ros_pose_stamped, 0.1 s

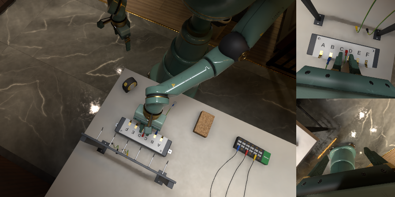R 390 -132 74, 0 0 -100, 0 -100 0, 110. L 536 328 84, 35 23 -91, 53 -84 0, 20. Base. Camera 610 431 802, -21 -29 -93, -85 53 3
right_pose: {position: {x: 0.3901, y: -0.1315, z: 0.0735}, orientation: {x: 1.000, y: 0.000, z: -0.001, w: 0.000}}
right_gripper: {position: 0.1100}
left_pose: {position: {x: 0.5357, y: 0.3276, z: 0.0839}, orientation: {x: -0.938, y: -0.272, z: -0.205, w: 0.062}}
left_gripper: {position: 0.0203}
base: {forward: 0.0000, left: 0.0000, turn_left: 0.000}

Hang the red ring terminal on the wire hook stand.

right_pose: {position: {x: 0.3899, y: -0.1316, z: 0.0737}, orientation: {x: 1.000, y: 0.000, z: 0.000, w: 0.000}}
left_pose: {position: {x: 0.5315, y: 0.3254, z: 0.0874}, orientation: {x: -0.938, y: -0.272, z: -0.205, w: 0.062}}
